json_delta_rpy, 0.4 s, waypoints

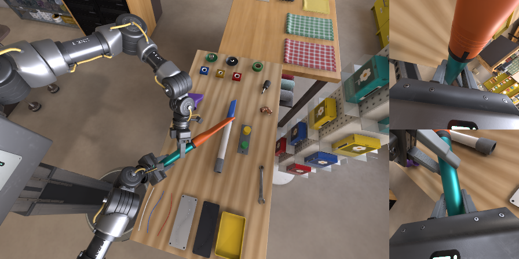R 451 252 962, 35 61 -71, 75 -64 -18, 34. L 494 297 982, 10 -65 -75, 52 -61 60, 34. Camera 624 105 1697, -13 39 -91, 97 26 -2

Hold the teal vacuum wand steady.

{"right": {"position": {"x": 0.1, "y": -0.6, "z": 0.0}, "rotation": {"roll": 0.0, "pitch": 0.0, "yaw": -0.2}, "grip": 0.00}, "left": {"position": {"x": 0.1, "y": 0.4, "z": -0.3}, "grip": 0.59}}
